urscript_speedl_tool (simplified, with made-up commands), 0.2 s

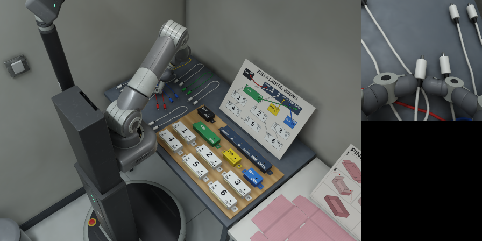R -181 1347 1370, -65 74 -19, -43 -16 89, 5, tips 0 -17 160, 30 100 174, 0 11 161, -30 108 170. Base. Camera 2187, 0 76 64, 100 0 0

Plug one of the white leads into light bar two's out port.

speedl(in_tool([0.060, 0.017, -0.067, 0.00, 0.00, 0.00]), a=5)
rq_move(255)
set_thumb([0.000, 0.000, 0.000])
set_index([0.000, -0.012, 0.004])
set_middle([0.000, 0.000, 0.000])
set_ring([0.000, -0.013, 0.007])
set_base([0.000, 0.000, 0.00])
